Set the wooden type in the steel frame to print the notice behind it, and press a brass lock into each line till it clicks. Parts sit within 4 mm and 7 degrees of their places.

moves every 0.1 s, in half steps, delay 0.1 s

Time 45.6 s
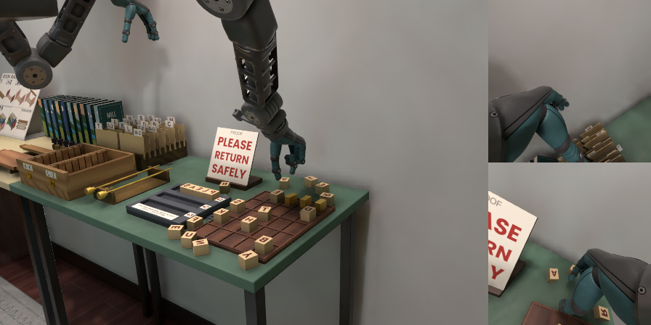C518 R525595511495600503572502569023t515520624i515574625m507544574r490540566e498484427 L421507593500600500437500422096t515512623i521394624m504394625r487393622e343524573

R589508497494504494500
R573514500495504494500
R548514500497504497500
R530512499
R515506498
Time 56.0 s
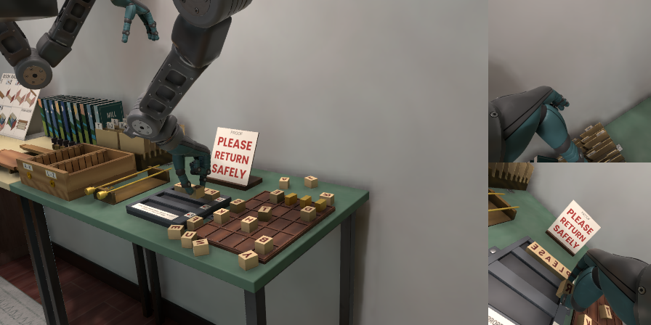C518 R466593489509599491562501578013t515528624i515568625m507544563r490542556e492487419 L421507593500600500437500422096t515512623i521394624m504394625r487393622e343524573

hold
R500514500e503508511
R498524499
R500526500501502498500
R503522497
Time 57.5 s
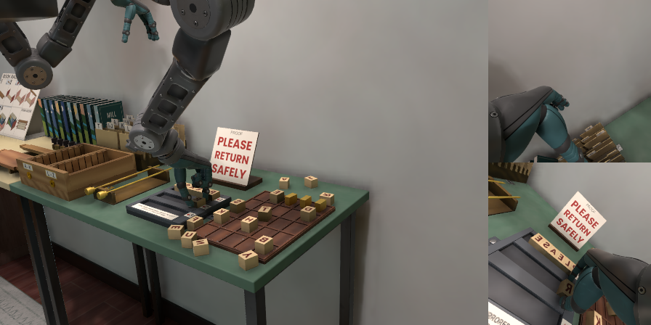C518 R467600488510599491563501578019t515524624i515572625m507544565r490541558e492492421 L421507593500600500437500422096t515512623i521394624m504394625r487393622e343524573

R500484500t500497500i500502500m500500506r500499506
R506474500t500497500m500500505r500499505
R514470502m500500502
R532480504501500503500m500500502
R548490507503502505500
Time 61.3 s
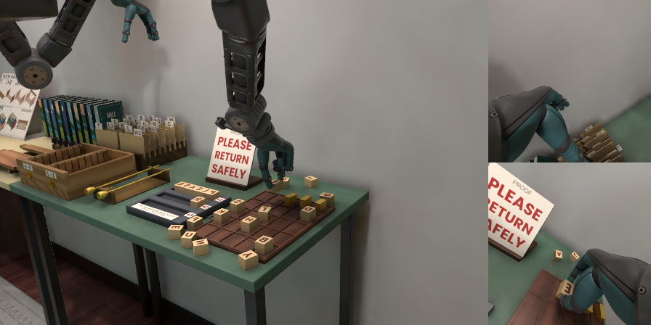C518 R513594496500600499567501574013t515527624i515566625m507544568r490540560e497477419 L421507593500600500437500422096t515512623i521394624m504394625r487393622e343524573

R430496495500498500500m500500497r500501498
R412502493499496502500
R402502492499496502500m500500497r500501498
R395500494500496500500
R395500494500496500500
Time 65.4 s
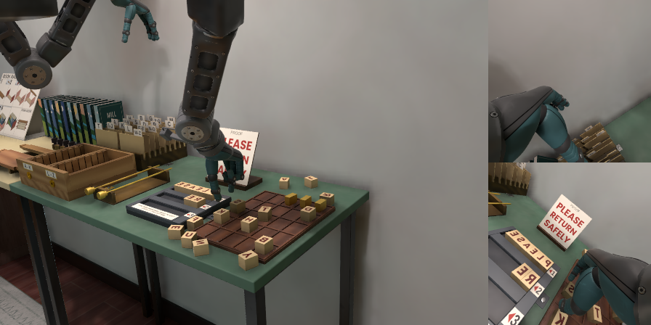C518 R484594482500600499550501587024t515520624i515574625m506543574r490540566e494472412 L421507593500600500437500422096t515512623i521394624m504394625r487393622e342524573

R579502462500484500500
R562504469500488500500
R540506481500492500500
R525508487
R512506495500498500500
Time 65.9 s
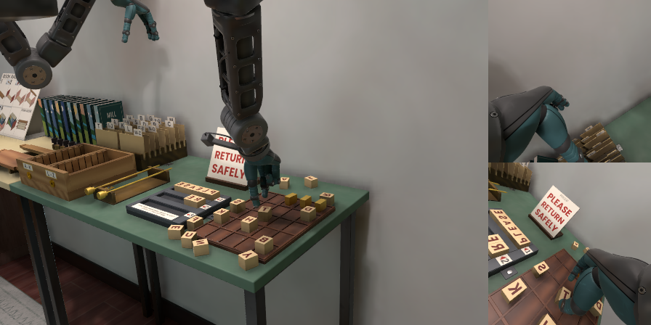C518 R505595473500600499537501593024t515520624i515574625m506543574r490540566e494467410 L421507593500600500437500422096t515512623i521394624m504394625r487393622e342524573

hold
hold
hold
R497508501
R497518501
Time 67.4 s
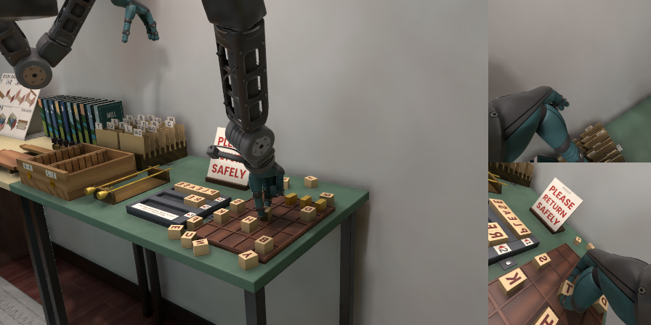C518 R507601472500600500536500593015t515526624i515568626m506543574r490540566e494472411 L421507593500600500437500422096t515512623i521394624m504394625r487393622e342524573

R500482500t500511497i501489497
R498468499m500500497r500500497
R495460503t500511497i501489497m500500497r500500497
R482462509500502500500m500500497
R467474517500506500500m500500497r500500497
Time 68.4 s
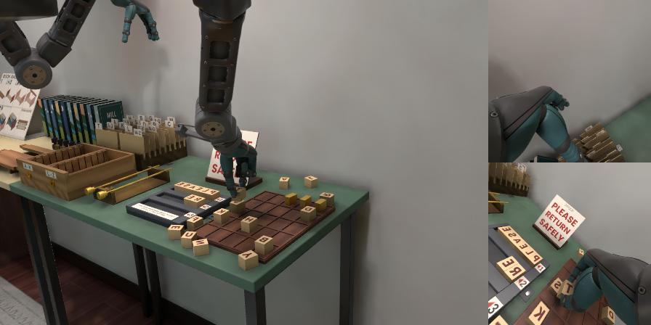C518 R490591480500600499546501589013t515527624i515567625m506543565r490541557e494468410 L421507593500600500437500422096t515512623i521394624m504394625r487393622e342524573

R403500547500516500500m500501498r500501499
R409500549500516500500
R411502541497516501500
R426502535498514499500
R440502529500510500500
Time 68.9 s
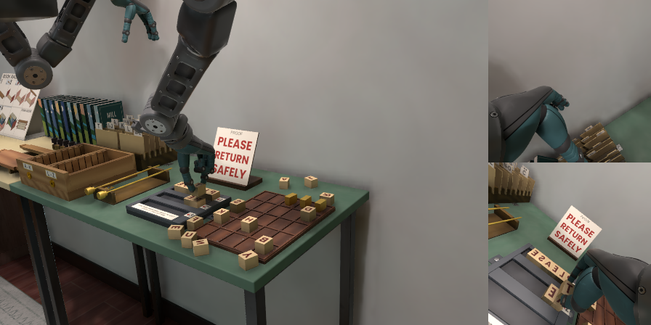C518 R465592492499600498558502581013t515527624i515567625m506544563r490542556e494482417 L421507593500600500437500422096t515512623i521394624m504394625r487393622e343524573

R460506521500506500500
R475506513500504500500
R490504505
hold
hold
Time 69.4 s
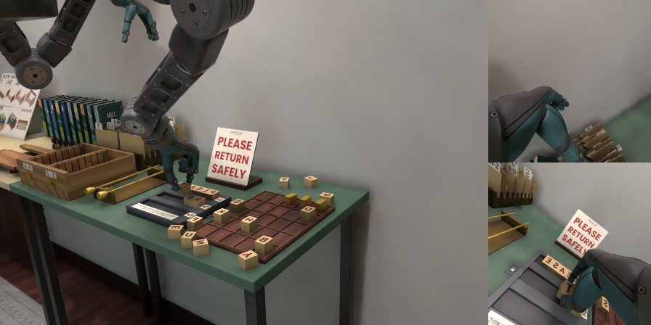C518 R458593496500600498562502578013t515527624i515567625m506544563r490542556e492491421 L421507593500600500437500422096t515512623i521394624m504394625r487393622e343524573

hold
R500512500504500501500
R500522500
R501526498503500503500
R503522499
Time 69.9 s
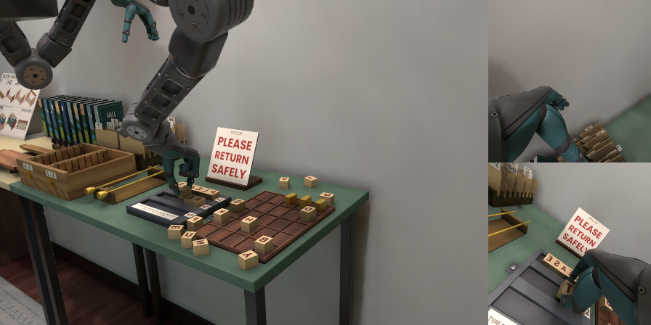C518 R457596496499600500562501579013t515527624i515567625m506544563r490542556e491492421 L421507593500600500437500422096t515512623i521394624m504394625r487393622e343524573

R503518497500500500500
R503516499t500508498i501492498r500501500
R500512500t500503500i500497500
R500506500t500499500i500501500r500499500
Rt500497500i500503500r500499500
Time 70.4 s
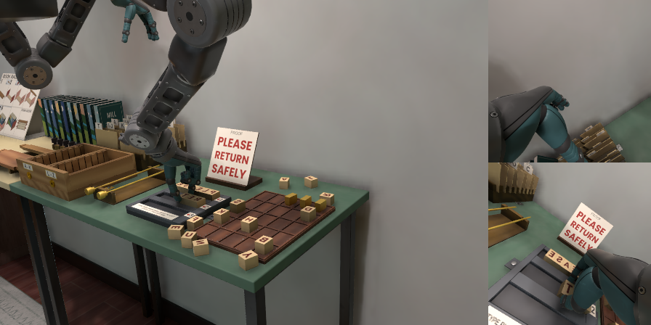C518 R458600495499600500562501578014t515527624i515567625m506544563r490543556e490494422 L421507593500600500437500422096t515512623i521394624m504394625r487393622e343524573

Rt500497500i500503500
R500502500i500502500
Rt500498500m500499504r500499503
R500498500i500501500m500499507r500499505
R500492500m500499508r500498506e507492504
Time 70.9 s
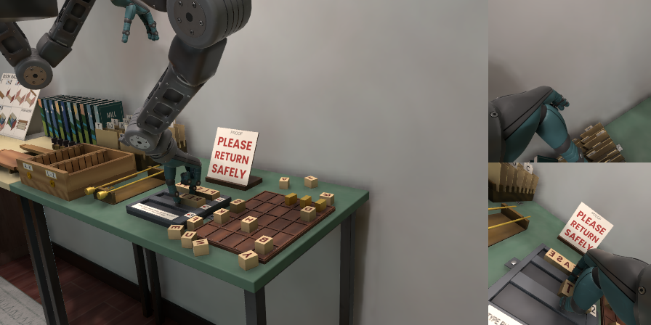C518 R458600495499600500562501578019t515523624i515571625m506544565r490541558e490495422 L421507593500600500437500422096t515512623i521394624m504394625r487393622e343524573

R501484498t500497500i500503500m500500506r500499506
R502474494m500500504
R502470486500496500500r500500503
R505480470500492500500m500501502
R508490454500488500500
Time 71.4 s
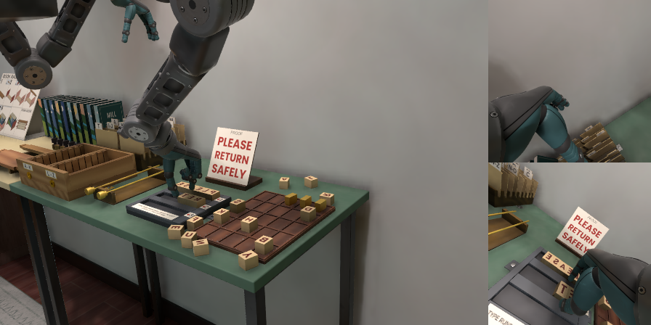C518 R458595493499600500561501580023t514520624i515574625m506543573r490540565e492491421 L421507593500600500437500422096t515512623i521394624m504394625r487393622e343524573

R511498432500484500500
R516500417498480499500
R518500403498478499500
R520500397500476500500
R519502395500474500500
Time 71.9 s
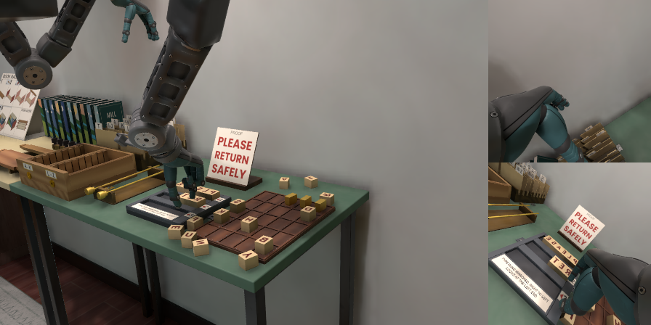C518 R462594473499600500546501589024t514520624i515574625m506544574r490540566e492477411 L421507593500600500437500422096t515512623i521394624m504394625r487393622e343524573

R519504401498476499500
R515510419498480499500
R512516437500484500500
R508514456500490500500
R507510473500494500500
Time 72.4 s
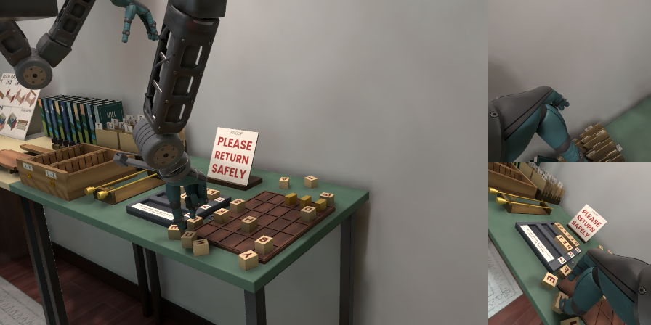C518 R466596451499600500529501596024t514520624i515574625m506544574r490540566e491466406 L421507593500600500437500422096t515512623i521394624m504394625r487393622e343524573

R504506489
hold
hold
hold
R499508502499500497500
R497518501
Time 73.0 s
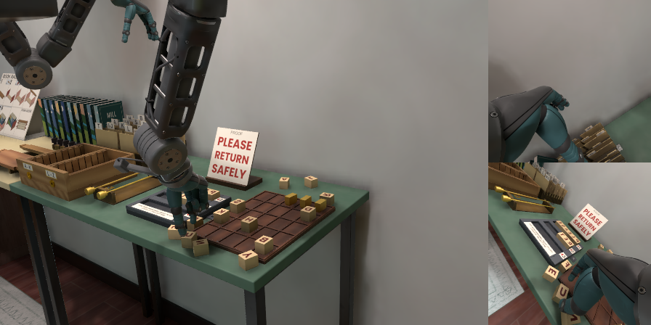C518 R467597449499600500528501596024t514520624i515574625m506544574r490540566e491466406 L421507593500600500437500422096t515512623i521394624m504394625r487393622e343524573

R497524501
R500522500t500504500i500495500
R502516501
R500510500t500504500i500495500
R500504500t500503500i500494500
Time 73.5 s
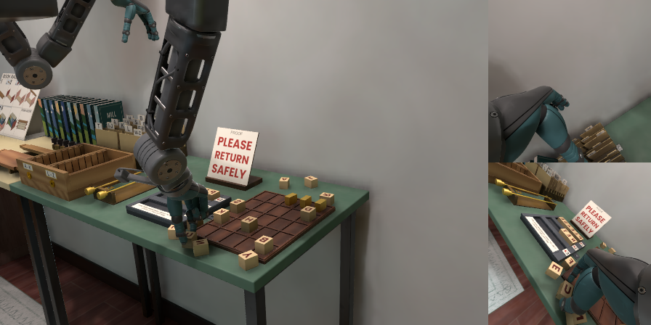C518 R467602449500600499528501596019t515523624i515571625m506544574r490540566e491471407 L421507593500600500437500422096t515512623i521394624m504394625r487393622e343524573

Rt500503500
Rt500503500i500494500
Rt501502500i501497499
Rt501506499i501493498m500500498r500501498
R500494500t501511497i502489496m500500497r500500497
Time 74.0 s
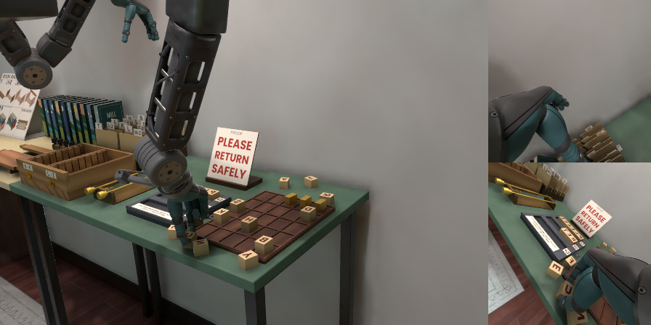C518 R467602449500600499528501596015t515525624i515566626m506544574r490540566e491472407 L421507593500600500437500422096t515512623i521394624m504394625r487393622e343524573

R500484500i501490497m500500497r500500497
R500466500t501512497i501489497m500500497r500500497
R499454504m500500497r500500497
R496456513500502500500m500500497r500500497
R493464527500506500500m500500497r500500497
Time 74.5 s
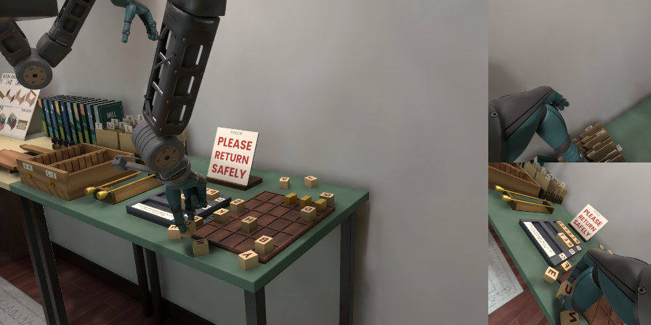C518 R466595450501600499528501596014t515526624i515565625m507544569r490540561e491466406 L421507593500600500437500422096t515512623i521394624m504394625r487393622e343524573

R487478546502510501500
R482490564502514501500m500500497r500501498
R476498583500518500500
R474500597500522500500m500500497r500501498
R474502603500522500500
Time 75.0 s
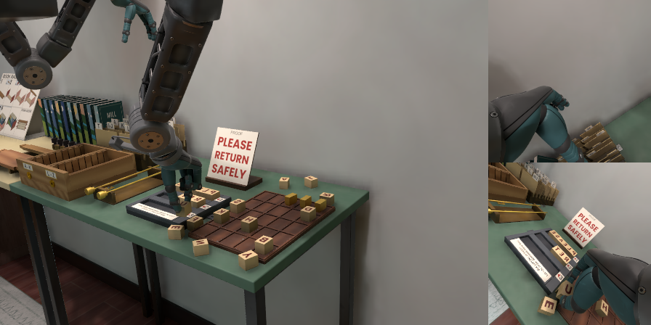C518 R462591465500600499539501592014t515526624i515565625m507544565r490541557e491468407 L421507593500600500437500422096t515512623i521394624m504394625r487393622e343524573

R474500603500522500500e506572542
R473500598500522500500m500501499r499502499
R477500593500522500500
R477502579500518500500
R483502562500514500500
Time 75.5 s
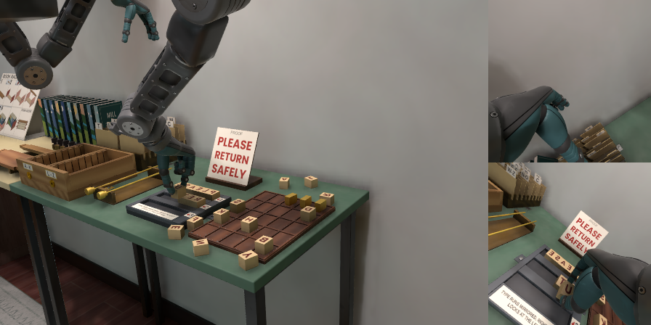C518 R455592491500600498557502582014t515526624i515565625m507545563r489543555e492486417 L421507593500600500437500422096t515512623i521394624m504394625r487393622e343524573

R489504541500510500500
R494506525
R498504512500502500500
hold
hold
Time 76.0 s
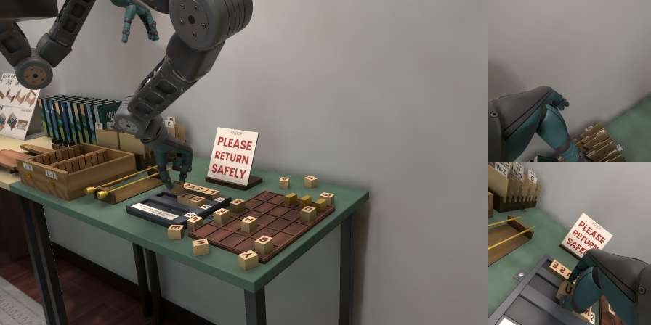C518 R453593499500600498562502578014t515526624i515565625m507545563r489543555e491495424 L421507593500600500437500422096t515512623i521394624m504394625r487393622e343524573

hold
R499512502498500499500
R499524504
R501526503497500501500
R503522499
R505518497
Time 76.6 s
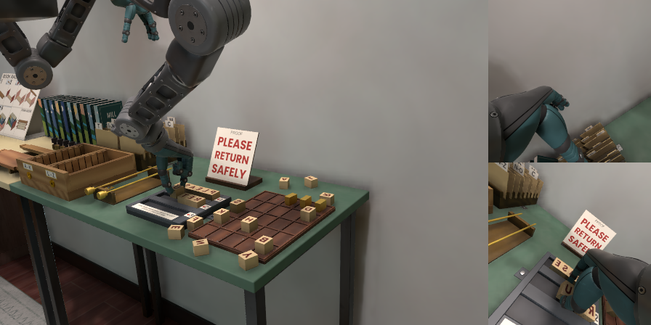C518 R453597499499600497562503578014t515526624i515565625m507545563r489543555e490497425 L421507593500600500437500422096t515512623i521394624m504394625r487393622e343524573

R500516500t500509498i501492498
R500512500t500503500i500497500
R500506500t500499500i500501500
R503502499t500497500i500503500
Rt500497500i500503500
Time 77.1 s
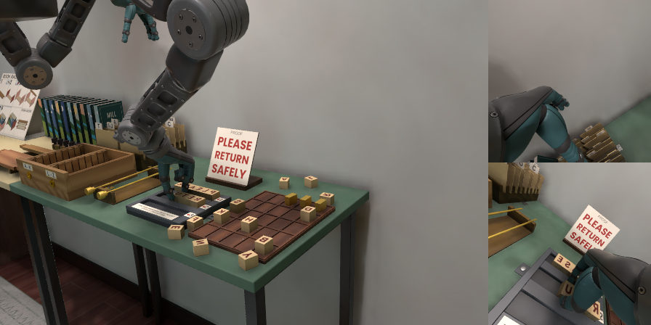C518 R453600499499600496562503578016t515525624i515566626m507545563r489543555e489499426 L421507593500600500437500422096t515512623i521394624m504394625r487393622e343524573

hold
Ri500503500m500499504r500498503
Rm500498507r500499505
R500492500m500498507r501499505
R500482500t500498500i500503500m500500506r501499506
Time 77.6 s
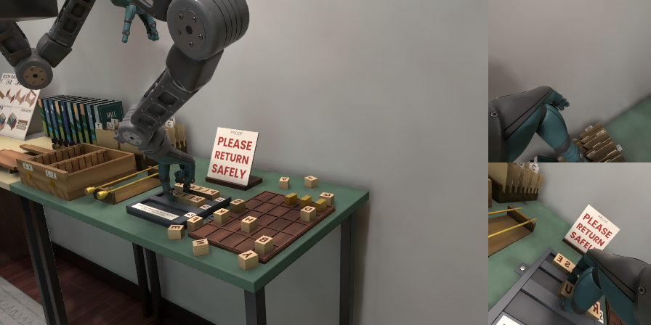C518 R454600499499600496562503578020t515522624i515571625m507543568r489542559e489499426 L421507593500600500437500422096t515512623i521394624m504394625r487393622e343524573

R508472500500502500500m500500502r500499505
R517470499500508500500m500500502r500499504
R539480497500518500500m500500503e511478497
R558492495500528500500
R582498494500538500500r500500501
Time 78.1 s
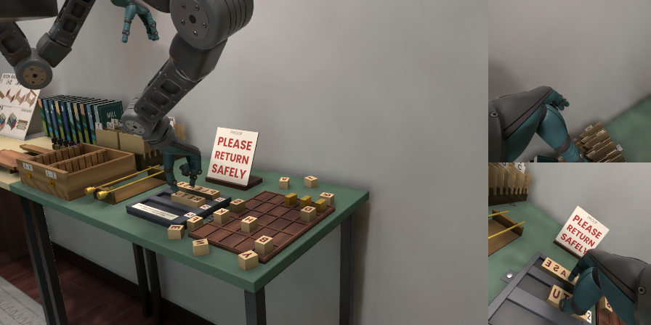C518 R459594499499600496569503572023t514520624i515574625m507543573r490541565e491495424 L421507593500600500437500422096t515512623i521394624m504394625r487393622e343524573

R599500491500548500500
R611500493503552499500
R618500493501554498500
R616498492501556498500
R616498492501556498500e512490510
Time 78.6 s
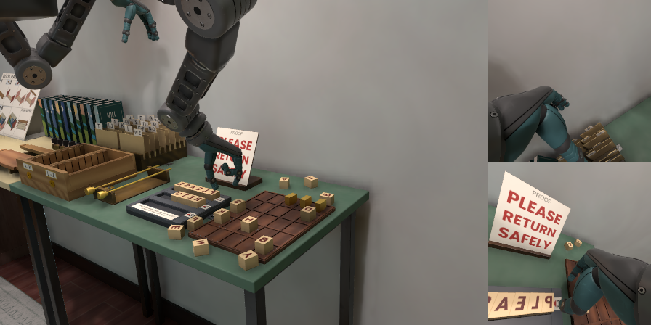C518 R487595497498600497594503535023t514520624i515574625m507543574r490541566e493490423 L421507593500600500437500422096t515512623i521394624m504394625r487393622e343524573

R616500491500554500500e512494516
R618500491500554500500e510498520
R616498492501556498500
R614498492501556498500
R612500491501554498500
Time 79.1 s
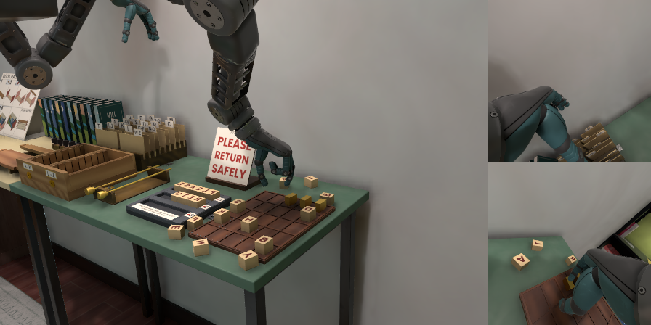C518 R517595495498600499599501485023t514520624i515574625m507543574r490541566e495489427 L421507593500600500437500422096t515512623i521394624m504394625r487393622e343524573

R609502493499552497500
R594508494498544499500
R575514494500536500500
R552516493501524498500
R530512497499516497500
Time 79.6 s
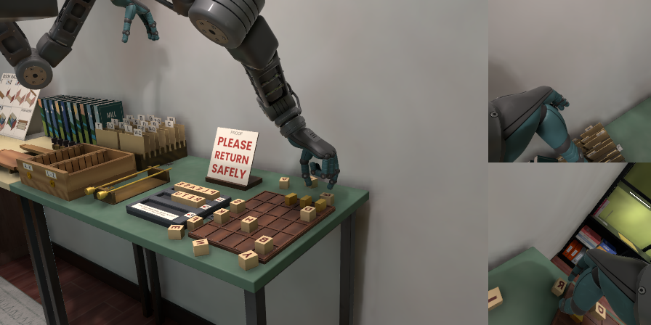C518 R542597493498600499584501447023t514520624i515574625m507543574r490541566e496495437 L421507593500600500437500422096t515512623i521394624m504394625r487393622e343524573

R513506500
hold
hold
R500500500
R500502500
R502510501
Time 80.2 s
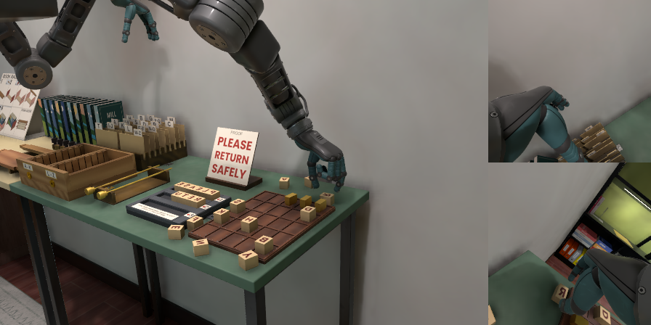C518 R545598492499600498582500443023t514520624i515574625m507543574r490541566e495497440 L421507593500600500437500422096t515512623i521394624m504394625r487393622e343524573

R502518501502500501500
R502522501
R502522501t500505500i500495500e498504512
R500516500
R500510500i500495500
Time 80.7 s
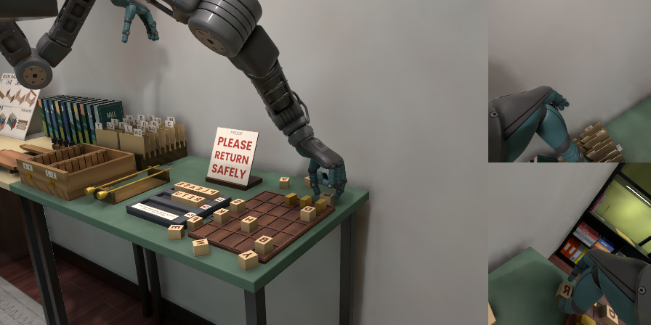C518 R545603493499600499582500443020t515523624i515571625m507543574r490541566e495499442 L421507593500600500437500422096t515512623i521394624m504394625r487393622e343524573

Rt500504500i500494500
Rt500504500
Rt500499500i500499500
Rt501504499i501495499m499500499r500500499
R500498500t501508498i501491497m500500497r500500497
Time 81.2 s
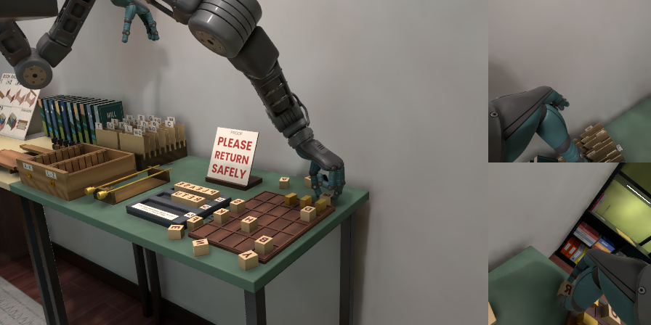C518 R545604492499600499582500443015t515525624i515567626m507543574r490541566e494499443 L421507593500600500437500422096t515512623i521394624m504394625r487393622e343524573

R500492500t501512497i501489497
R500480500m500500497r500500497
R498462499500498500500t501512497i502489497m500500497r500500497
R496450501500496500500m500500497
R480456502500490500500m500500497r500500497
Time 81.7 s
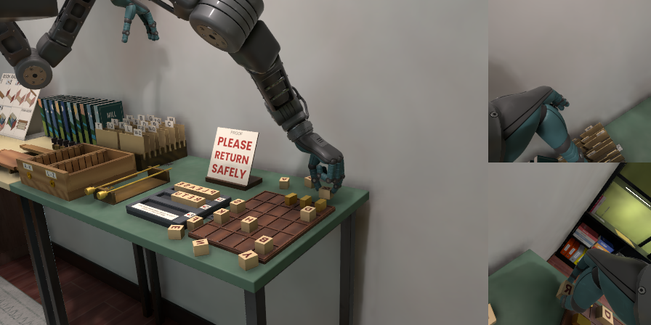C518 R545598492499600499583500444013t515527624i515566625m507543570r490541561e495497441 L421507593500600500437500422096t515512623i521394624m504394625r487393622e343524573

R461468504500484500500
R437484505500474500500m500500497r500501497
R419496510500464500500
R400502510500456500500m500500497r500501498
R389502511499450502500
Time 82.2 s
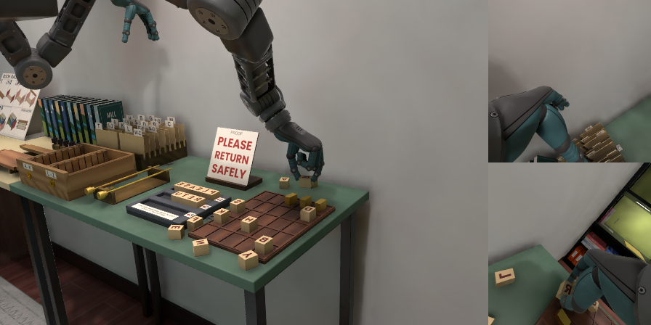C518 R530592494500600499593500464013t515527624i515566625m507543566r490542558e496491432 L421507593500600500437500422096t515512623i521394624m504394625r487393622e343524573

R385500512499448502500m500501498r500501498e497486476
R385500512500448500500e497492482
R385500512500450500500e494498486
R383502511500450500500
R384502514500448500500
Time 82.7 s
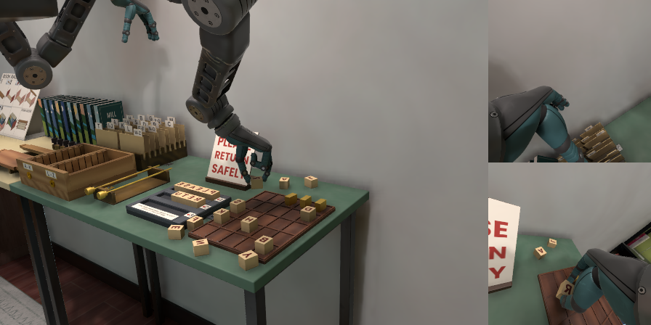C518 R500592497500600498599500510014t515527624i515566625m507544563r490543556e495489425 L421507593500600500437500422096t515512623i521394624m504394625r487393622e343524573

R385502512499448502500
R387500513499450502500
R387500513500450500500
R387502513500450500500e493520508
R392502510500452500500
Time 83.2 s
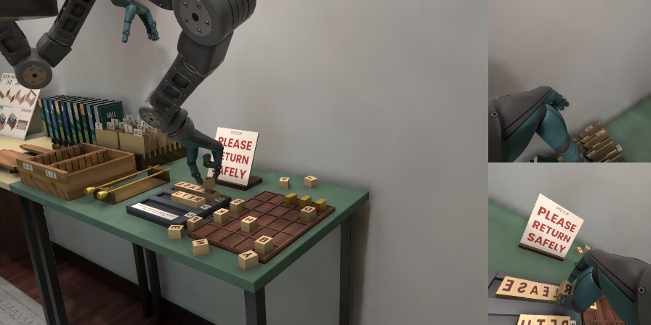C518 R469592500500600498584501554014t515527624i515566625m507544563r490543555e492493424 L421507593500600500437500422096t515512623i521394624m504394625r487393622e342524573

R409500509500458500500
R424502508499466502500
R450506505499478502500
R469506505502486501500
hold
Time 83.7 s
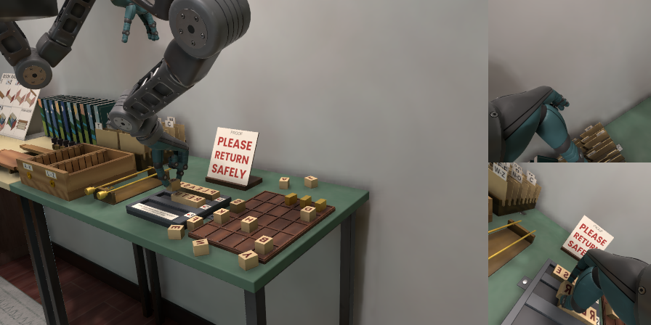C518 R450592502500600498565501576014t515527624i515566625m507544563r490543555e490498427 L421507593500600500437500422096t515512623i521394624m504394625r487393622e343524573

R496502499
hold
hold
R502512501499500502500
R504524501
R504526501
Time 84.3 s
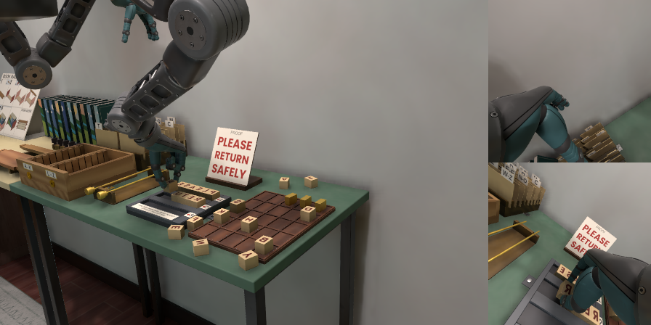C518 R449594502499600499562501578014t515527624i515566625m507544563r490543555e489499427 L421507593500600500437500422096t515512623i521394624m504394625r487393622e343524573

R503524499
R503520499
R503516499498500499500t501508498i501492498
R502510501t500503499i500497499
R502506501t500499500i500501500
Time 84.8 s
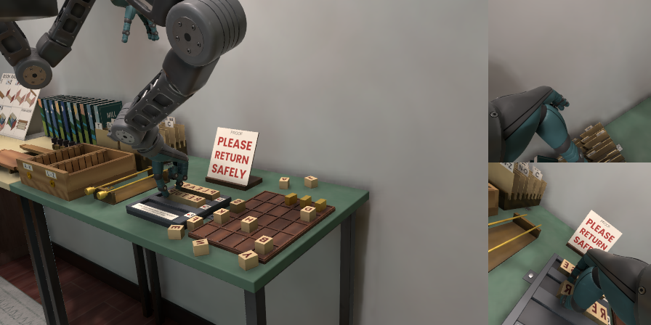C518 R449600502499600498562502578014t515526624i515566625m507544563r490543555e488502428 L421507593500600500437500422096t515512623i521394624m504394625r487393622e343524573

Rt500497500i500504500
Rt500497500i500504500
R500500500
Rt500499500i500502500m500500502r500499502
Rm500499506r500499505
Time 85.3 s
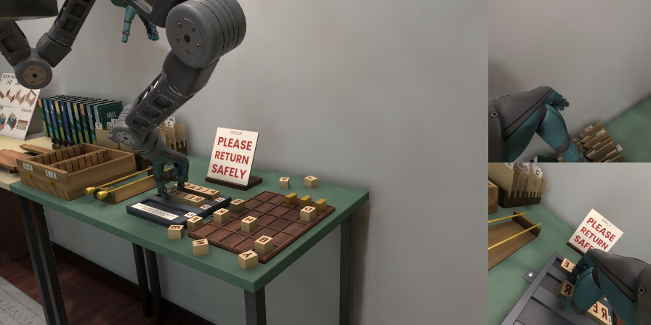C518 R450600502499600498562502578020t515523624i515570625m507544563r490543555e488502428 L421507593500600500437500422096t515512623i521394624m504394625r487393622e343524573

R498490499i500501500m500500506r500499505
R501480498t500498500i500503500m500500506r500499506e509490499
R502474492500502500500m500500505r500499505e512484495
R507472483500506500500r500499504
R513480464500512500500m499500503r500500503
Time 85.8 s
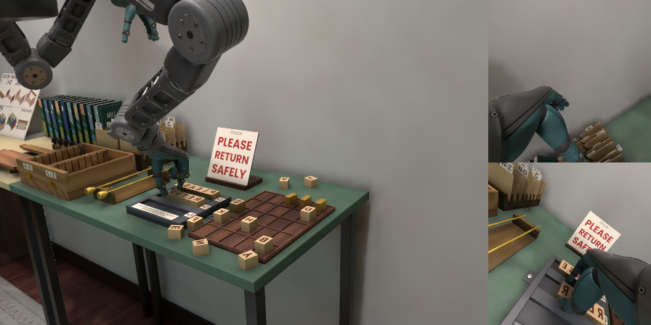C518 R450597502499600498563502578022t515521624i515573625m507544572r490541563e489500428 L421507593500600500437500422096t515512623i521394624m504394625r487393622e343524573

R522492444500516500500
R529500421500522500500m500500501r500500501
R536500406500528500500
R539500397500532500500
R542500394501532498500
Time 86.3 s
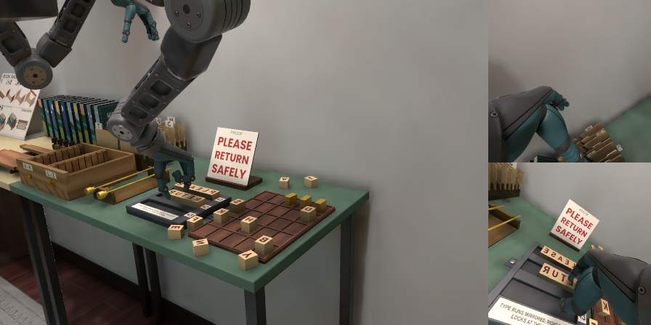C518 R456594485499600498575502566023t515521624i515574625m506544574r490540566e490491418 L421507593500600500437500422096t515512623i521394624m504394625r487393622e343524573

R543500392501532498500
R541500389500532500500
R541500391500532500500
R539502397500532500500
R534508412500528500500
